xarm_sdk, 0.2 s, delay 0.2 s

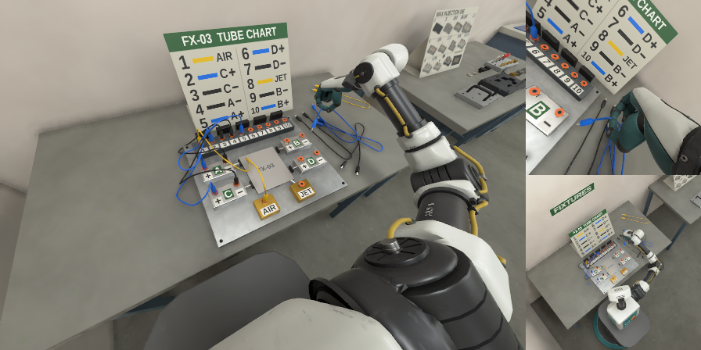R 518 -498 104, 0 1 -100, 98 18 0, 0, tips 18 40 106, 20 49 107, 7 44 63, -10 43 56, -22 42 51. Base. Head -27 48. Camera 142 -41 487, 46 -30 -84, -45 -89 7
arm.set_servo_cartesian([517.7, -498.3, 103.6, 179.8, -0.3, 100.3])
arm.set_gripper_position(0)
arm.move_thumb(18.3, 40.5, 105.9)
arm.move_index(19.6, 48.9, 106.8)
arm.move_middle(6.9, 44.5, 63.0)
arm.move_ring(-10.0, 43.2, 56.0)
arm.move_little(-21.8, 41.8, 51.1)
base.move(0.0, 0.0, 0.0)
head.move(-26.9, 48.0)

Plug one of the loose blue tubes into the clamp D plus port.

arm.set_servo_cartesian([519.5, -504.4, 112.0, 179.8, 0.1, 97.1])
arm.set_gripper_position(3)
arm.move_thumb(21.1, 61.1, 90.4)
arm.move_index(24.8, 29.1, 90.9)
arm.move_middle(6.9, 44.3, 63.6)
arm.move_ring(-10.1, 42.8, 55.3)
arm.move_little(-21.2, 41.0, 51.4)
base.move(0.0, -0.2, 0.0)
